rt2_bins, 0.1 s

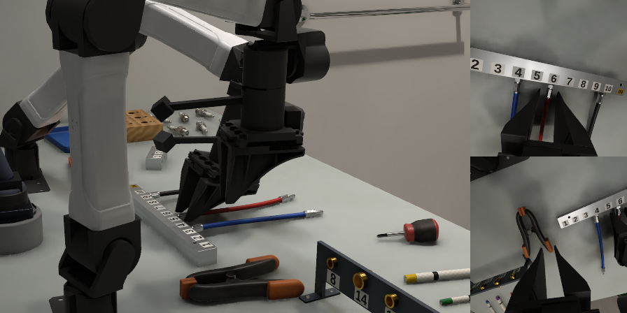R 267 -210 920, -2 0 -100, 8 100 0, 21. L 268 -25 825, -29 9 -95, -13 98 13, 30. Camera -97 -1124 1278, 36 88 -30, 93 -37 2

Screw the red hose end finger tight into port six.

0 128 128 128 128 128 128 184 127 128 126 128 128 128 153
